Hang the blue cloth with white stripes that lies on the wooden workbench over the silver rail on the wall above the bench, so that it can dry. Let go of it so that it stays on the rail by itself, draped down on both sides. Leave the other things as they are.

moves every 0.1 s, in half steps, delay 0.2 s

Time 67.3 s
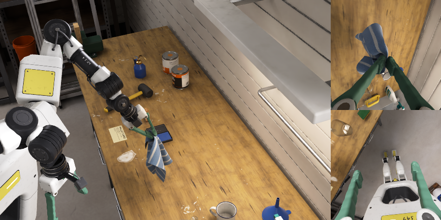C538 R416740442500600500456500410124e355661395 L470805591548587515583450525002e386689611

hold
hold
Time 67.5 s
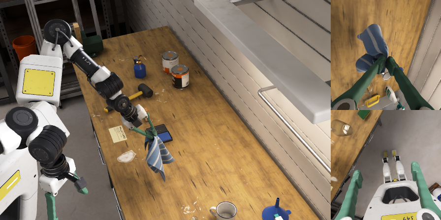C538 R416740442500600500456500410124e355661395 L471805591548587515583450525002e386689611

hold
L506494500500500497500
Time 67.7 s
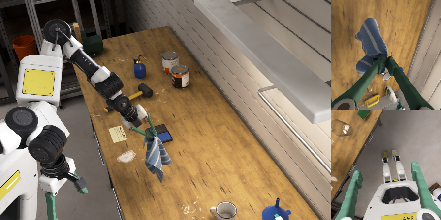C538 R416740442500600500456500410124e355661395 L470805591548587515583450525002e386689611

L515482497502500494500
L532462493503500490500
